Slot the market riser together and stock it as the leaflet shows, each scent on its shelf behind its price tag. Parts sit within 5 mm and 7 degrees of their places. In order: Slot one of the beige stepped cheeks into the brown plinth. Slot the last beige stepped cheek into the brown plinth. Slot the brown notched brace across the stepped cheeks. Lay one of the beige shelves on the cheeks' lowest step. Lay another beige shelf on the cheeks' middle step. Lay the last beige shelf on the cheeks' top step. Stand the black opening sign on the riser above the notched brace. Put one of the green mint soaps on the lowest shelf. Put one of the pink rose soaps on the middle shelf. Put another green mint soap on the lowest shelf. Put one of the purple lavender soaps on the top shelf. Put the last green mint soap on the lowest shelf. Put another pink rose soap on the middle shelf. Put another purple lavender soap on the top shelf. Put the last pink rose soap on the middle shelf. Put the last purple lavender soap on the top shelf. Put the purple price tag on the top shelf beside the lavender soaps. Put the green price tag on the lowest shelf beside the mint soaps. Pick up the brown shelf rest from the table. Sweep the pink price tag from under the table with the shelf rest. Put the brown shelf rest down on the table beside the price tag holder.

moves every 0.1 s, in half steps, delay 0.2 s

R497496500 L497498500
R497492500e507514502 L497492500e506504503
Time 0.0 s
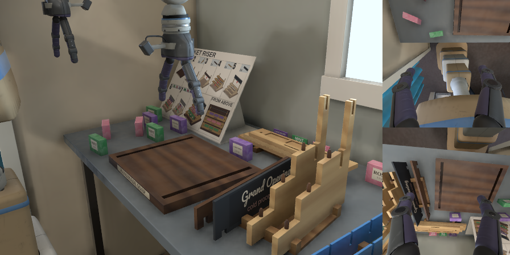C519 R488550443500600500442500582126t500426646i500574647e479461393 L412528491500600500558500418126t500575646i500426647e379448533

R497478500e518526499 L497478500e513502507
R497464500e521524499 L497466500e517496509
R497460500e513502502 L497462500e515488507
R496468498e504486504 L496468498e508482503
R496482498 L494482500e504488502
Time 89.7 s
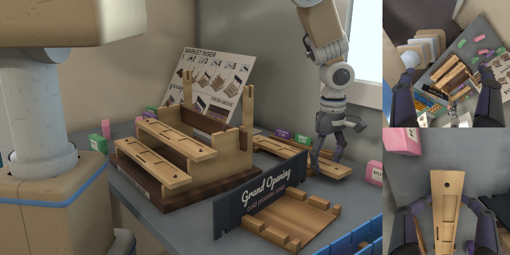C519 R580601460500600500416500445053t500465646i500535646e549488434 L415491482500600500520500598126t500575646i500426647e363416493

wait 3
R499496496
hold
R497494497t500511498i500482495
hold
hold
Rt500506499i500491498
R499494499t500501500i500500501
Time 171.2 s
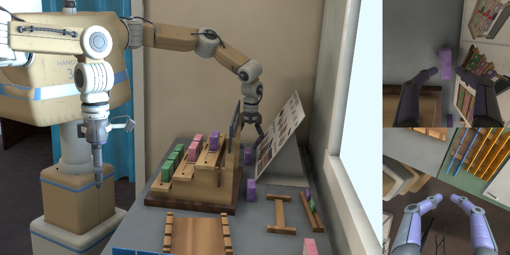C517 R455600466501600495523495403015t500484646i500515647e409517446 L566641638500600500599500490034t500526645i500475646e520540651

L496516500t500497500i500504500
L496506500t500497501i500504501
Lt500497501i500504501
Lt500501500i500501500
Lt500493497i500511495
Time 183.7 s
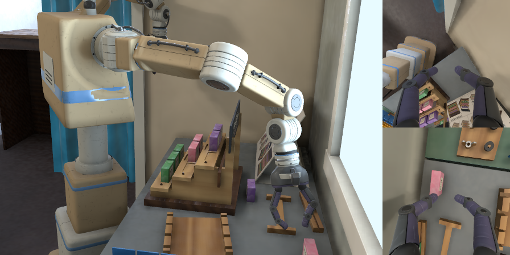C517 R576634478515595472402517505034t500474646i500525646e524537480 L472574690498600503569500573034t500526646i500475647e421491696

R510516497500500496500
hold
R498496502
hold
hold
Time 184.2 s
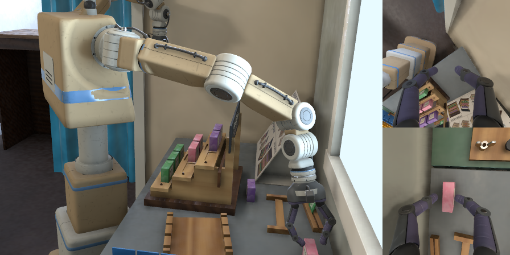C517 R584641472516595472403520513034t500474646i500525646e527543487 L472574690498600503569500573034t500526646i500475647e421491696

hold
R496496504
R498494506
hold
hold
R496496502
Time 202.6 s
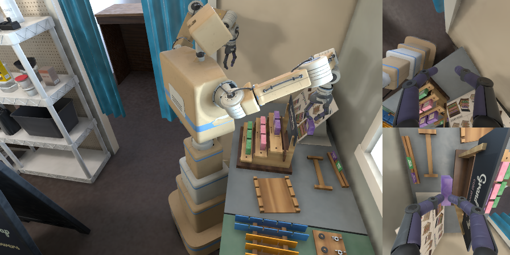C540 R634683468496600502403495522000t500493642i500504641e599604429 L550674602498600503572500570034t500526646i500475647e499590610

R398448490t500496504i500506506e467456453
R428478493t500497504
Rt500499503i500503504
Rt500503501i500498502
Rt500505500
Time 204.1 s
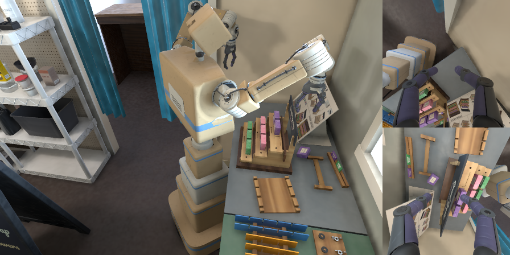C540 R623672463496600501400496497066t500459647i500542648e590588421 L549674602498600503572500570034t500526646i500475647e499590610

R548606489502440496500e544588513
R546606499502444494500e540590523
R542606511502446494500e531588535
R536602527500450494500e523586554
R529602538500458494500e515588566
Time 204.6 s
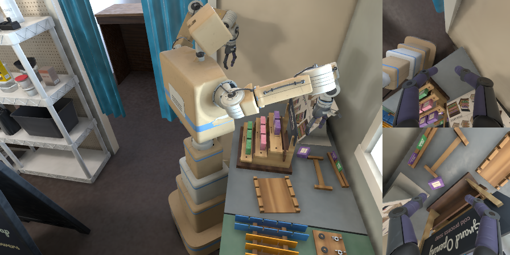C540 R637701460497600500417498445079t500452646i500547647e601609423 L550674602498600503572500570034t500526646i500475647e499590610

R521600544500468496500e505588576
R513598542502476496500e499590572
R506594528502486496500e489586556
R500586510
R498570502
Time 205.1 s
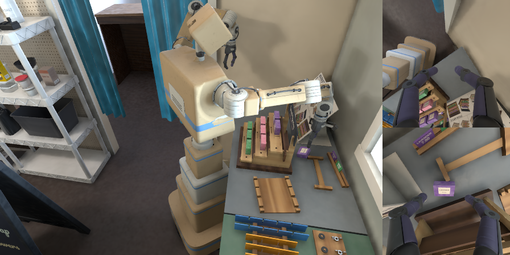C540 R644729470499600500439499421079t500452646i500547647e604632440 L550674602498600503572500570034t500526646i500475647e499590610

R498544502
R496520500
R496504500
R496498498
L498498498
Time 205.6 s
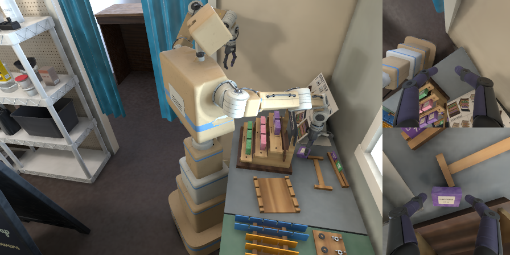C540 R644743471500600500439500420079t500452646i500547647e601645448 L550674602498600503572500570034t500526646i500475647e499590610

hold
hold
R494496498
R492498496
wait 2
R496508498
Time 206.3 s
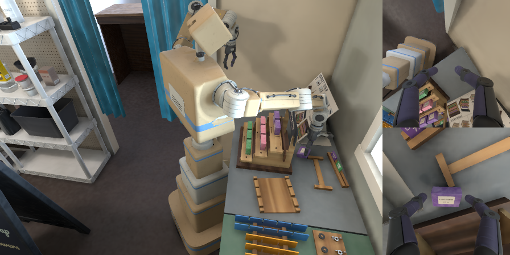C540 R644743471500600500439500421079t500452646i500547647e601645447 L550674602498600503572500570034t500526646i500475647e499590610

R496520498
R494526498
R496524496
R496512498
R494502498
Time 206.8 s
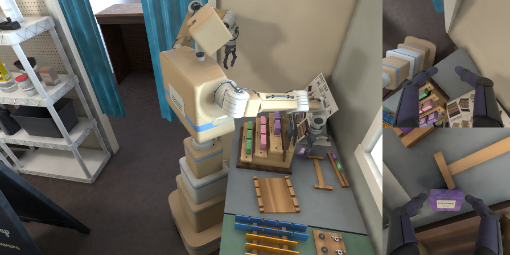C540 R644748471500600500439500421079t500452646i500547647e599649449 L550674602498600503572500570034t500526646i500475647e499590610

hold
hold
Rt500505500i500495500
R496496496
Rt500505500
Ri500495500
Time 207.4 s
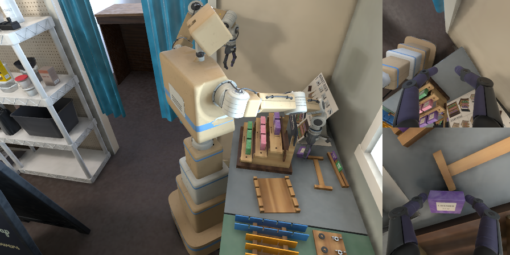C540 R644750471500600500439500421075t500454646i500545647e598651451 L550674602498600503572500570034t500526646i500475647e499590610

Rt500504500i500500499
Rt500501500i500497500
Rt500503500i500495500
Ri500493500
hold
Rt500503500
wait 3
R490490500
R486484502
R484482504
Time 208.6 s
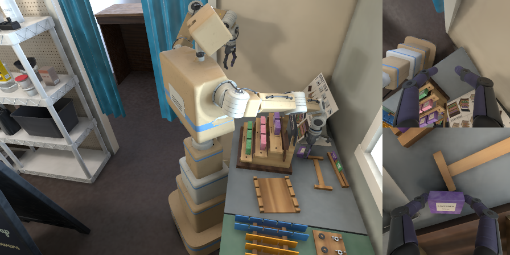C540 R644750471500600500439500421069t500457646i500542647e598652451 L550674602498600503572500570034t500526646i500475647e499590610

R484484504
R482484508
R482486508
R482488508
R482490508
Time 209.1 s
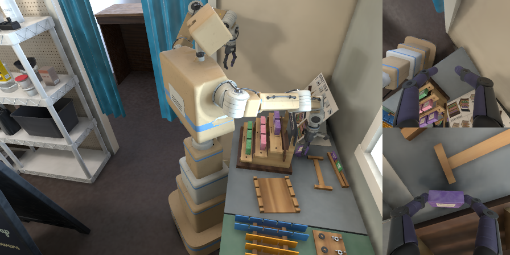C540 R641746474500600500439500421069t500457646i500542647e601647447 L550674602498600503572500570034t500526646i500475647e499590610

R482490508
R482492508
R482494508
R480496510
R480498510
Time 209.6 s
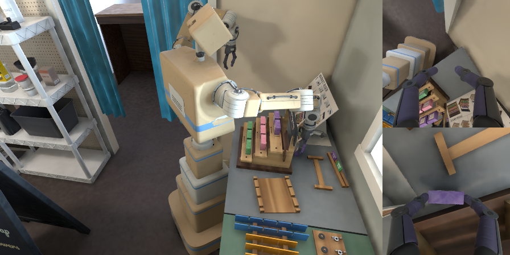C540 R637745476500600500439500421069t500457646i500542647e602644445 L550674602498600503572500570034t500526646i500475647e499590610

R482500510
R486500506
R490500504
R492500500
hold
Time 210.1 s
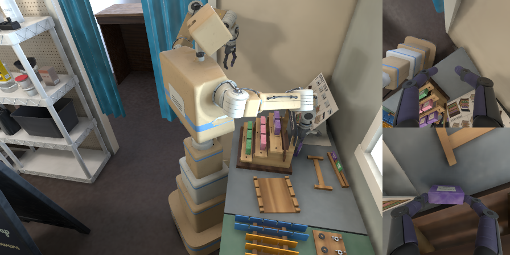C540 R633745479500600500439500421069t500457646i500542647e602644445 L550674602498600503572500570034t500526646i500475647e499590610

R496498498
hold
Ri500496500
Rt500501500i500499500
R496496498t500499500i500501500
Rt500496500i500503500
R496496496t500495500i500505500
hold
R496492498t500498500
R498482498i500502500
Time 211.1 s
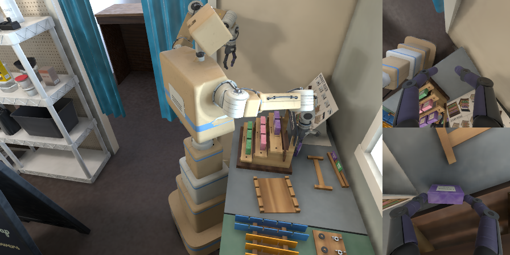C540 R633745479500600500439500421076t500453647i500545647e602644445 L550674602498600503572500570034t500526646i500475647e499590610

R498472498
R498468498
R496468498
R496478498
hold
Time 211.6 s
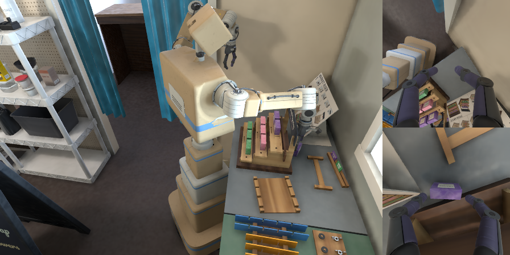C540 R633740479500600500439500421080t500452647i500548647e603641443 L550674602498600503572500570034t500526646i500475647e499590610

hold
R498498498
R498494498500498500500t500506500i500495500
R496480498500490500500t500512500i500488500
R496466498500478500500
R498472498500450500500t500509500i500488500
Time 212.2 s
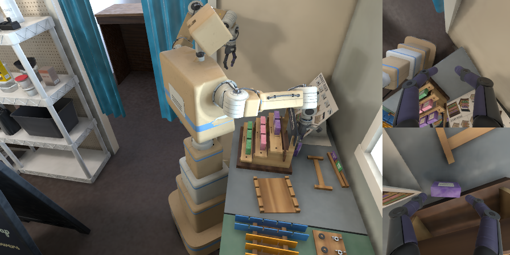C540 R633738479500600500440500420078t500452647i500547647e603639442 L550674602498600503572500570034t500526646i500475647e499590610

R498488498500424500500t500511500i500488500
R498496498500410500500t500502499i500498499
R498498498500406500500t500505499i500494499e500496512
R498498498500402500500t500505500i500495500e498506506
R498500498500404500500t500504500i500495500
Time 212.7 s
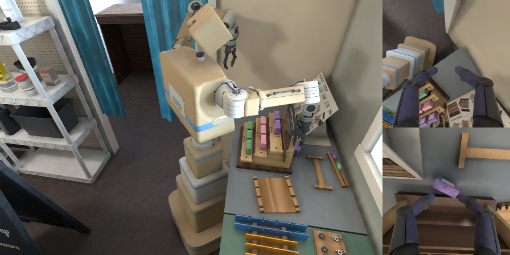C540 R633733479500600500489500401046t500469647i500531647e603633442 L550674602498600503572500570034t500526646i500475647e499590610

R500506498500406500500t500504499i500495499e498510512
R498512498500412500500t500502500i500498500
R498526498500440500500t500504499i500496499
R498534498500470500500t500501500i500499500
R498524498500488500500t500503499i500496499
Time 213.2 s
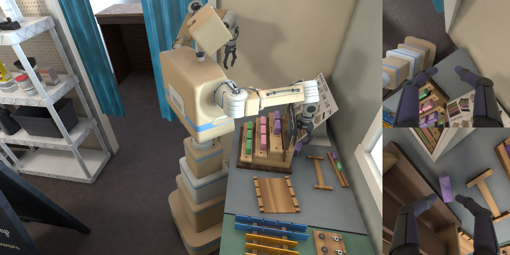C540 R633735479500600500570500429036t500473645i500526646e603634444 L550674602498600503572500570034t500526646i500475647e499590610

Rt500499501i500501501
hold
hold
hold
hold
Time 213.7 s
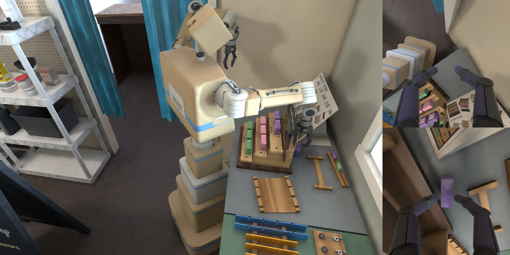C540 R633741479500600499580500439033t500475646i500524646e602637446 L550674602498600503572500570034t500526646i500475647e499590610

hold
R498498498
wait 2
R498496498
hold
R498508498t500506500i500495500
R498528498
R498536496t500506500i500495500
R496530498t500506500i500495500
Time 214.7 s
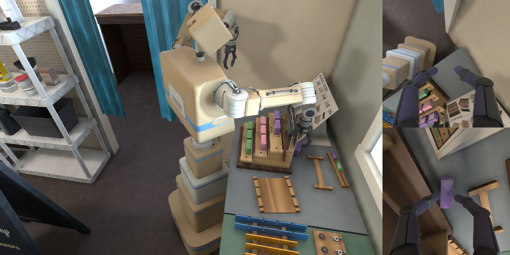C540 R633742479500600500579500439030t500477646i500523647e602638446 L550674602498600503572500570034t500526646i500475647e499590610

R496518498t500501500i500495500
Rt500504498i500493498
Rt500513494i500481492
Rt500521490i500470485
R498486498t500523490i500468484
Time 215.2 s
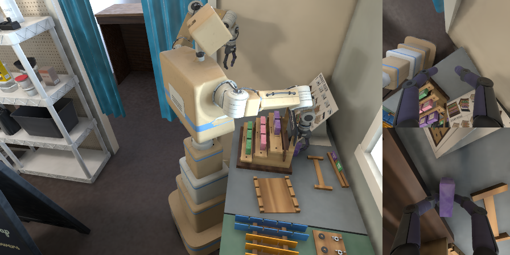C540 R633748479500600499579500439022t500481646i500520647e601643448 L550674602498600503572500570034t500526646i500475647e499590610

R498466498
R498438498
R498412498i500468484
R496390498
R496378498
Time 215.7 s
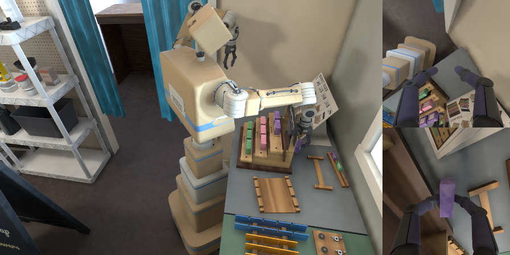C540 R633739479500600500580500439020t500482645i500519646e602638446 L550674602498600503572500570034t500526646i500475647e499590610

R496370498
R496372498
R496374498
R496372498
R488372496500498502500
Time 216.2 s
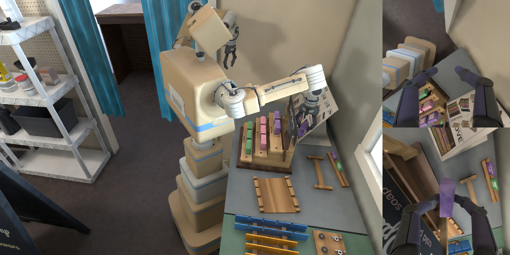C540 R633707479501600500579499439020t500482645i500519646e602616439 L550674602498600503572500570034t500526646i500475647e499590610

R476378492500494502500
R454392481498486500500e464426479
R424414471498476500500
R401448462500468502500
R391490460500466504500
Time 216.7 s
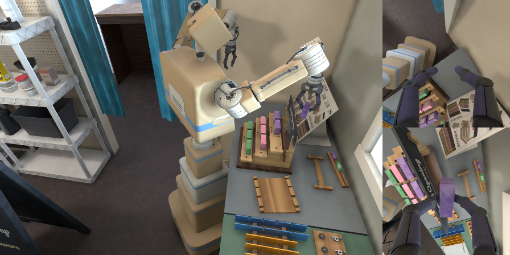C540 R626676477501600500584499446020t500483645i500519646e595595434 L550674602498600503572500570034t500526646i500475647e499590610

R399526460498468502500
R417556467498472502500
R436576477500478504500
R456588485500486504500
R472590490500492502500
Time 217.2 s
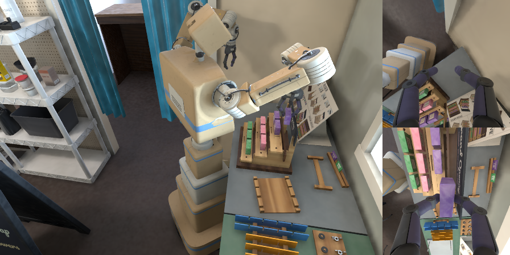C540 R601680467501600500596499472020t500483645i500519646e592592417 L549674602498600503572500570034t500526646i500475647e499590610

R484588494
R490576496500498500500
R494562498
R496538498
R498514498
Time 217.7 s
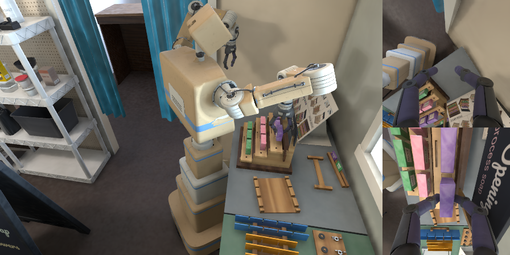C540 R596704465500600499597500477020t500483645i500519646e599606419 L550674602498600503572500570034t500526646i500475647e499590610

hold
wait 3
R498496500
R498496502
hold
hold
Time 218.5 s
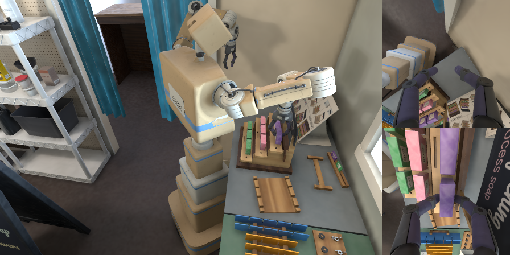C540 R596708465500600499597500477020t500483645i500519646e601610420 L550674602498600503572500570034t500526646i500475647e499590610

hold
R498502498
R498506498
R498506498498500500500
R498504500
R496504500
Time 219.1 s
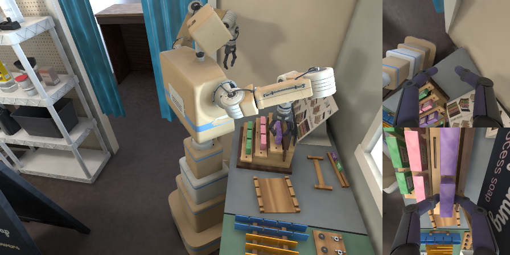C540 R596709466500600499597500477020t500483645i500519646e601610421 L550674602498600503572500570034t500526646i500475647e499590610

R496504498
R498502498
R498502500
R498500500
hold
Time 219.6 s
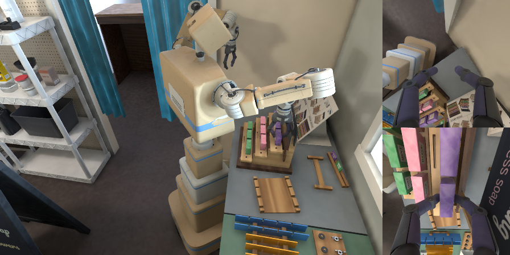C540 R596711466500600498597500477020t500483645i500519646e601611422 L550674602498600503572500570034t500526646i500475647e499590610

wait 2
Rt500516494i500475489
Rt500506498i500491497
Rt500499500i500501500
Rt500497500i500503500
R498496498t500495500i500505500
R498492498t500494500i500505500
R498476498
R498456500i500502500e490468496
R498434500e482454492
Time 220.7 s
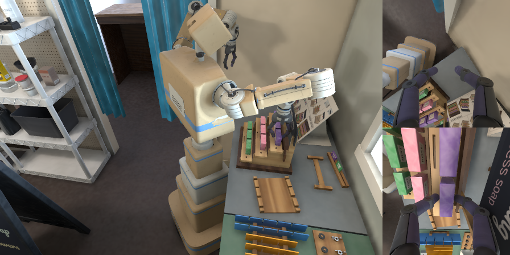C540 R596710466500600498597500477030t500477646i500523646e601611422 L550674602498600503572500570034t500526646i500475647e499590610

R500414498e476446486
R506398494498506498500e470442478
R520390488498516496500e464442475
R552406475498536492500e466450477
R583434461496554486500e472460486
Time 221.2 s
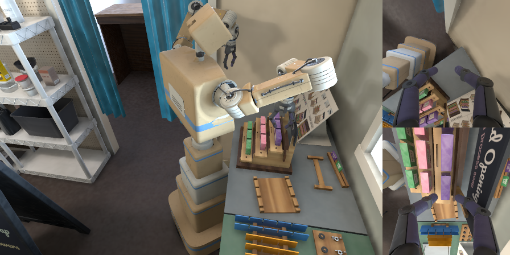C540 R597691465501600499597498476034t500474646i500525646e596598417 L550674602498600503572500570034t500526646i500475647e499590610

R601452452498566480500e482476492
R607462450500568478500e492492496
R601470452502564478500
R593476455502560478500
R563498469502542484500
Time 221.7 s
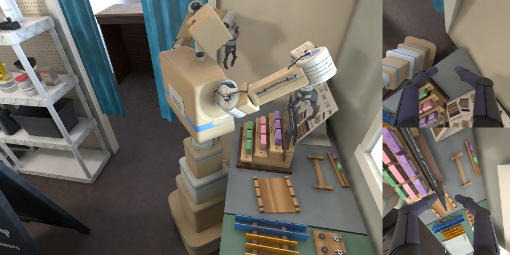C540 R619673456513599495573487433034t500474646i500525646e589590411 L550674602498600503572500570034t500526646i500475647e499590610

R534520483500524490500
R514518492500510494500
R502506496
hold
R496498500500500498500
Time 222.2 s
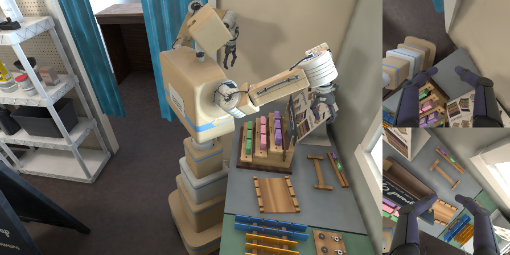C540 R635674448521597491545482413034t500474646i500525646e591593411 L550674602498600503572500570034t500526646i500475647e499590610

hold
hold
B500500501
B496501510
B489501527
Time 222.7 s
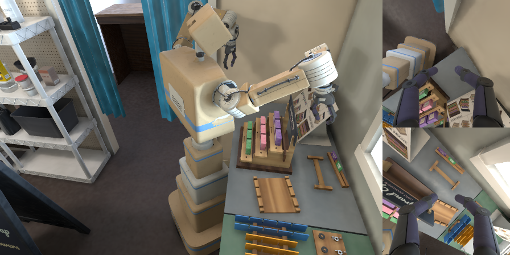C540 R635674448522597491545482413034t500474646i500525646e591593411 L550674602498600503572500570034t500526646i500475647e499590610

B483502544
B479502555
B477502558
B479502555
B483502543
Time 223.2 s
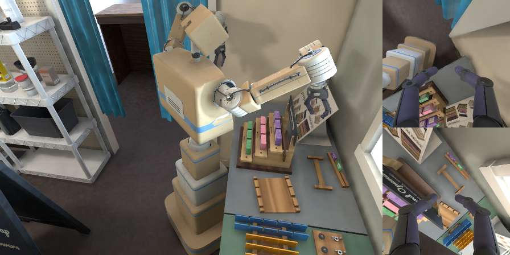C540 R632674463523597494555482419034t500474646i500525646e593592420 L529674605497600503563500578034t500526646i500475647e478590607

B490502526
hold
hold
hold
hold
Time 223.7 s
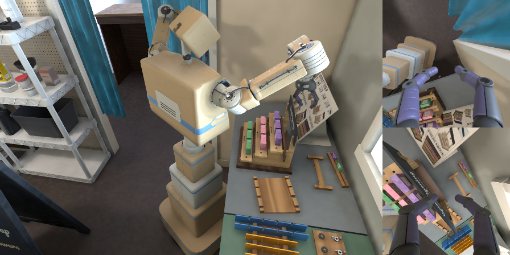C540 R628674479524597497565482427034t500474646i500525646e595593432 L507674606497600502552500585034t500526646i500475647e457590601

R494494496
hold
hold
hold
R508496494502504498500t500489500i500511500
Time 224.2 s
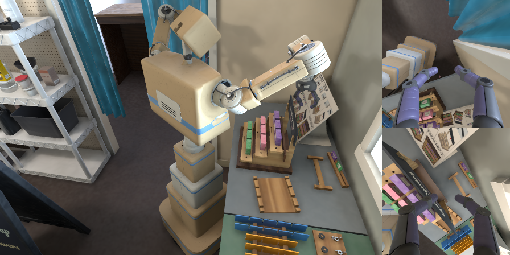C540 R628674478524597497566482427034t500474646i500525646e595593431 L507674606497600502552500585034t500526646i500475647e456590601

R520498490504512496500t500486500i500514500
R538530485506520494500t500487500
R554568481506528492500
R564590477508534488500
R570598475510536486500e532574501
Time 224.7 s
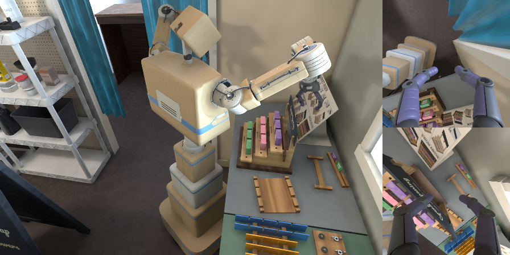C540 R633677477526597498559482421058t500462646i500536647e596595430 L507674606497600502552500585034t500526646i500475647e456590601

R570598473512536486500e532590497
R570598473512536486500e528600496
R570598475514534486500e520598498
R572602473514536484500e514590512
R570598473514536484500e508582522 Le506500500
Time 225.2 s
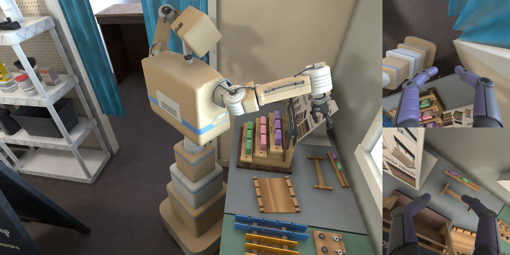C540 R652703471534594496528486405063t500460646i500539646e604616430 L508674606497600502552500585034t500526646i500475647e456590601

R570600475516534484500
R560598479514530486500
R548592483512524488500
R528574490508514492500
R508552496504504494500
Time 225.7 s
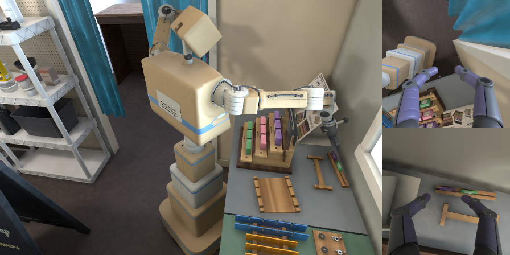C540 R672731464542590495495497400063t500460646i500539646e606639437 L508674606497600502552500585034t500526646i500475647e456590601

R498526498
hold
R496496500500500498500
R496496500
hold
